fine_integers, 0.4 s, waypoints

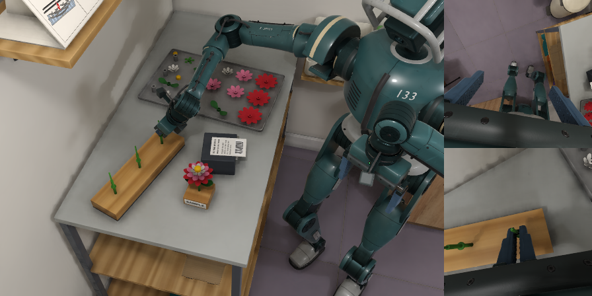R 458 -525 108, 14 -54 -83, -97 -26 0, 7. L 390 147 400, 0 0 -100, 0 -100 0, 110. Base. Camera 997 346 1197, -44 -47 -76, -73 68 0
45763,-52501,10809,21438,-16409,6556,700,38998,14702,39972,31411,19,21,11000,0,0,0

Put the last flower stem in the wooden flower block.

45773,-52493,9854,21428,-16401,6644,0,39000,14728,39966,31411,20,21,11000,0,0,-1
